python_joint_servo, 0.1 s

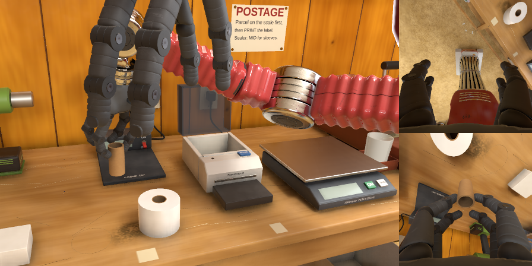R joints 84 17 -52 61 -130 102 134, 719 -190 955, 25 -6 -97, 23 97 0, 25, tips 18 -20 147, 18 22 146, -18 14 144, -18 -14 144. L joints 131 26 -88 96 -56 103 -15, 429 70 1166, 0 0 -100, 0 -100 0, 126, tips 18 74 147, 18 -74 147, -18 -74 147, -18 74 147. Torso joints 357. Camera 282 330 1243, 39 -85 -36, -90 -43 3
right.servo_j([1.474, 0.301, -0.912, 1.062, -2.262, 1.789, 2.336])
right.gripper.move(0.025)
right.move_thumb(0.018, -0.020, 0.147)
right.move_index(0.018, 0.022, 0.146)
right.move_middle(-0.018, 0.014, 0.144)
right.move_ring(-0.018, -0.014, 0.144)
left.servo_j([2.290, 0.446, -1.539, 1.675, -0.981, 1.791, -0.265])
left.gripper.move(0.126)
left.move_thumb(0.018, 0.074, 0.147)
left.move_index(0.018, -0.074, 0.147)
left.move_middle(-0.018, -0.074, 0.147)
left.move_ring(-0.018, 0.074, 0.147)
torso.move(0.357)

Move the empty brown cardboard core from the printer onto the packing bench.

right.servo_j([1.494, 0.188, -0.943, 0.930, -2.279, 1.710, 2.299])
right.gripper.move(0.011)
right.move_thumb(0.018, -0.014, 0.145)
right.move_index(0.018, 0.013, 0.144)
right.move_middle(-0.018, 0.013, 0.144)
right.move_ring(-0.018, -0.013, 0.144)
left.servo_j([2.289, 0.446, -1.539, 1.674, -0.981, 1.791, -0.265])
